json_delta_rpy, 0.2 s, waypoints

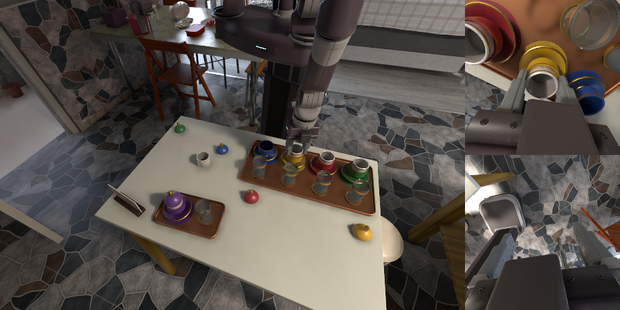R 277 -474 1099, 0 0 -100, 0 -100 0, 94. L 222 316 872, -1 -1 -100, 75 -66 0, 47. Base. Camera 732 551 1433, -44 -50 -74, -72 69 -4

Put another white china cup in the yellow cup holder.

{"right": {"position": {"x": 0.3, "y": 0.4, "z": 0.2}}, "left": {"position": {"x": -0.3, "y": 0.0, "z": 0.6}, "grip": 0.40}, "base": {"forward": 0.2, "left": -0.1, "turn_left": 0.0}}
